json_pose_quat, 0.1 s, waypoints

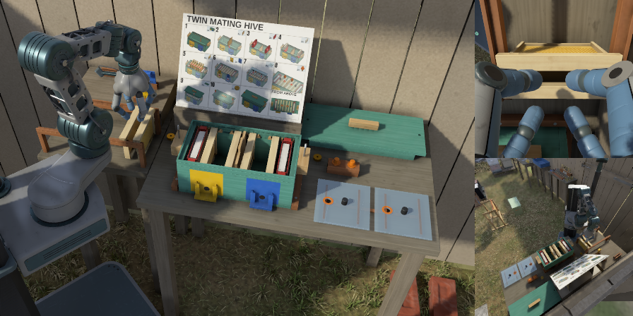R 400 151 163, 0 0 -100, 100 -8 0, 41, tips 0 -30 158, 30 0 157, 0 30 157, -30 0 158. Base. Camera -160 -1023 1223, 45 54 -70, 78 -62 2
{"arm": {"position": [0.400, 0.151, 0.163], "rotation": [0.000, 0.734, 0.679, -0.002], "gripper": 0.041, "thumb": [0.000, -0.030, 0.158], "index": [0.030, 0.000, 0.157], "middle": [0.000, 0.030, 0.157], "ring": [-0.030, 0.000, 0.158]}, "base": [0.000, 0.000, 0.000]}

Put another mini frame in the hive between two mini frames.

{"arm": {"position": [0.390, 0.171, 0.151], "rotation": [0.000, 0.733, 0.680, 0.002], "gripper": 0.042, "middle": [0.000, 0.031, 0.157], "ring": [-0.031, 0.000, 0.158]}, "base": [0.000, 0.000, -0.001]}
